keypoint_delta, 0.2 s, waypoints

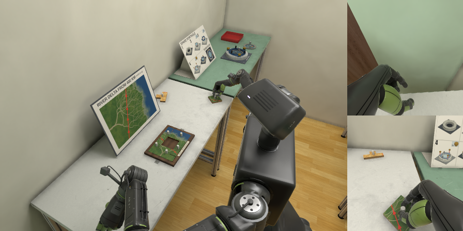R 282 950 1359, -39 87 -32, -63 1 78, 2, tips 15 33 124, 16 57 125, 6 44 73, -10 40 65, -21 40 58. L -257 862 439, -48 87 12, 22 -1 98, 16, tips 15 -25 125, 15 -68 126, 6 -43 75, -10 -40 66, -21 -39 59. Base. Camera 983, 0 64 77, 100 0 0

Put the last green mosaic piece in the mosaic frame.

R500500500497500504503500497t501508498i501492498m500500496r500500496l501500498 L500500499501500506499500497t500500500i500500500m500499500r500500500l500500500 B500500500
